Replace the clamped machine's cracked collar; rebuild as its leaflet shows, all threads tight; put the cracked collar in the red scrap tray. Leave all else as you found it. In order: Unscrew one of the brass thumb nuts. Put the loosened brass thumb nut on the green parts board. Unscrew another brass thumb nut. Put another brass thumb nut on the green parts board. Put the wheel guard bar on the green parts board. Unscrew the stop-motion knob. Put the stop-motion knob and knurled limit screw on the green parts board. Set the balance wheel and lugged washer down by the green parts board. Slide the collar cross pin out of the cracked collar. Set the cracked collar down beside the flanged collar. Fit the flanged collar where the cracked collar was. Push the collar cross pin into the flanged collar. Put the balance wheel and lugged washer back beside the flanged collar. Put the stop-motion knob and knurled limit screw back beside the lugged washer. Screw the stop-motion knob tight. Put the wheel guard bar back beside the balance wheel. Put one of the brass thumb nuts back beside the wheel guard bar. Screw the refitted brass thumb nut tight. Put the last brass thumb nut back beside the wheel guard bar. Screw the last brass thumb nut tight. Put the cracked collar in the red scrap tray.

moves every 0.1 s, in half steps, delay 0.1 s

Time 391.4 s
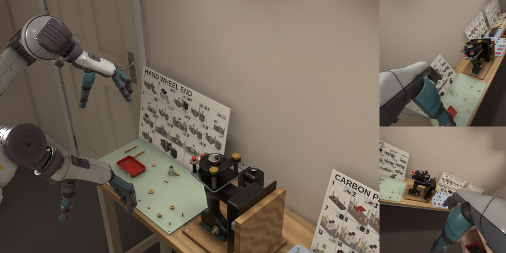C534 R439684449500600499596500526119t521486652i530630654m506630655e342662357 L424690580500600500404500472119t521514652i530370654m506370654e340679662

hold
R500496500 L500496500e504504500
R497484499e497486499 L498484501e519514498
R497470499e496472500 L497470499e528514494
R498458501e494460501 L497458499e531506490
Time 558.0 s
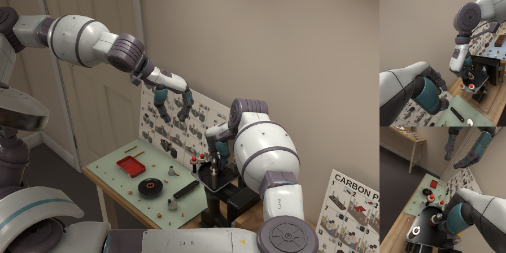C534 R514727539502600496450505586000t521548653i525567655m509554582e538682410 L479695559502600500405502470022t521463653i533421655m509421655e350641604

R508500507
R507500506
R507498506
R504498505
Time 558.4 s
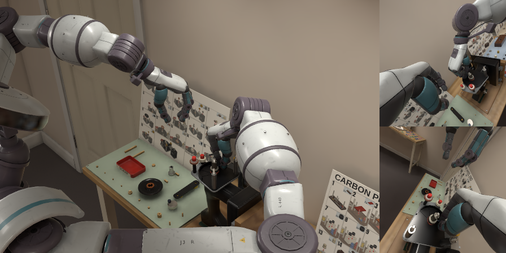C534 R515727540502600495450505586000t521548653i525567655m509555581e538682411 L479695559502600500405502470022t521463653i533421655m509421655e350641604

hold
hold
Rt501504499i501495499
Rt500501500i500498500
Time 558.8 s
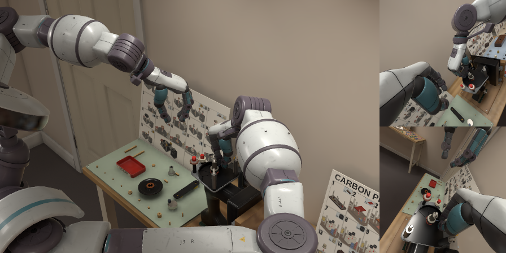C534 R516727541502600495450505586000t521548653i525567655m509555581e538682411 L479695559502600500405502470022t521463653i533421655m509421655e350640604

Rt500499500i500500499
Ri500500499
Ri500501500
Rt500499500i500502500
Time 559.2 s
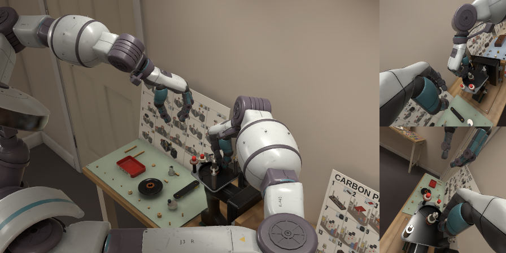C534 R516727541502600495450505586000t521546653i525568655m509555581e538682411 L479695559502600500405502470022t521463653i533421655m509421655e350641604

Rt500498500i499503500
Rt500498500
Ri500502500
Rt501500500i500502500
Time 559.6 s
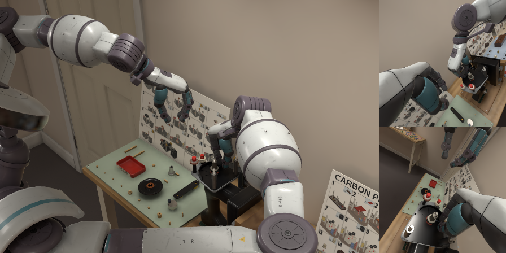C534 R516727541502600495450505586000t521544653i525570655m509555581e538682411 L479695559502600500405502470022t521463653i533421655m509421655e350641604

hold
R494502496t500501500
R489504492
R488504488m500500503
R488502488m500501505
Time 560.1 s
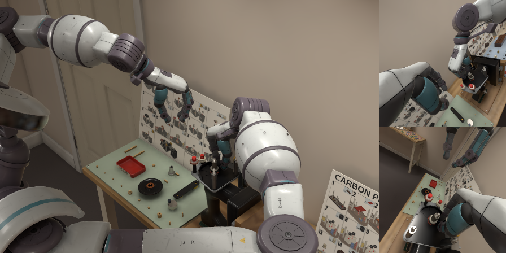C534 R514727540502600495450505586000t521545653i525571655m509555581e538682411 L479695559502600500405502470022t521463653i533421655m509421655e350641604

Rm500501505
R496500497m500501505
Rm500499506
Rt500504500i500497500m500499506
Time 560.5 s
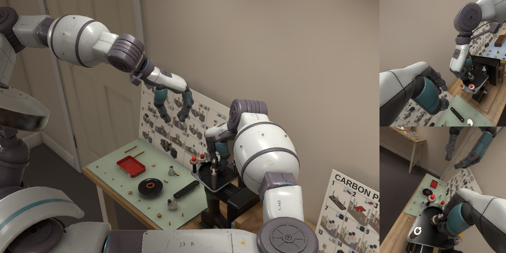C534 R513727538502600496450505586000t521545653i525571655m509556588e538683409 L479695559502600500405502470022t521463653i533421655m509421655e350641604

Rt500505500i500496500
Rt500506500i500495500
Rt500502499i500499499
Rt501505498i501496498m500500498
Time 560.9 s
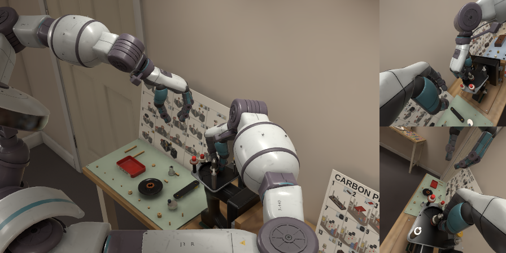C534 R513727538502600496450505586000t521548654i524569656m509555593e538683409 L479695559502600500405502470022t521463653i533421655m509421655e350641604

Rt501506498i501495498m500499496
hold
Rt501504499m500500496
Rt501503499i500497499m500500496
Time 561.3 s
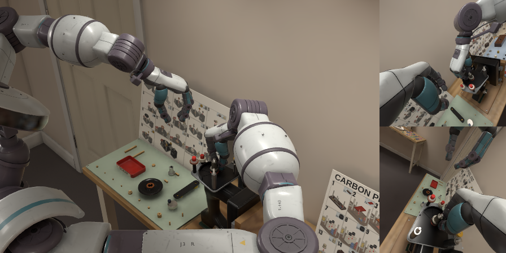C534 R513727538502600495450505586000t521549653i525568655m509554589e538683409 L479695559502600500405502470022t521463653i533421655m509421655e350641604

Rm500500496
Ri500498499
R501500502
R504500505
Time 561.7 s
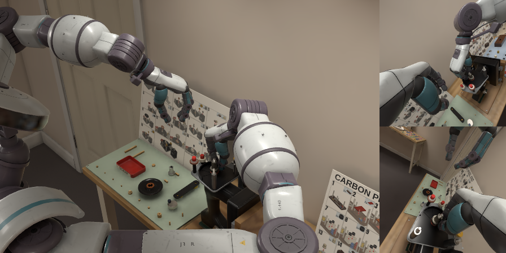C534 R513727538502600495450505586000t521549653i525569655m509554585e538683409 L479695559502600500405502470022t521463653i533421655m509421655e350641604

R508500507
R511500508
R510500507500508500500
R510500502500520500500e500486487
